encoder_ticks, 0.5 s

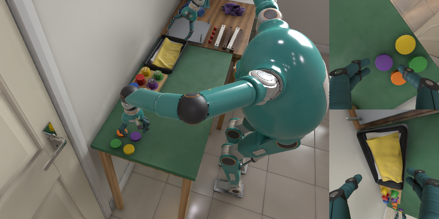R joints 109 98 -85 118 97 -49 -131, 533 -271 137, 40 32 -86, -92 14 -38, 100, tips 0 -59 146, 12 58 147, -12 57 147. L joints 126 85 -119 93 -72 64 71, 522 392 44, -1 0 -100, 71 70 -1, 62, tips 0 40 146, 12 -39 146, -12 -39 146. Torso joints 389. Base. Camera 181 1010 1009, 21 -62 -76, -94 -33 1
3294,3164,1084,3388,3155,1492,556,100,0,-59,146,12,58,147,-12,57,147,3479,3010,699,3109,1232,2781,2852,62,0,40,146,12,-39,146,-12,-39,146,389,0,0,2048

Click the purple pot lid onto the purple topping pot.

3294,3163,1084,3388,3155,1492,556,100,0,-59,146,12,58,147,-12,58,147,3467,3004,698,3104,1230,2770,2851,62,0,40,146,12,-39,146,-12,-39,146,389,0,0,2048
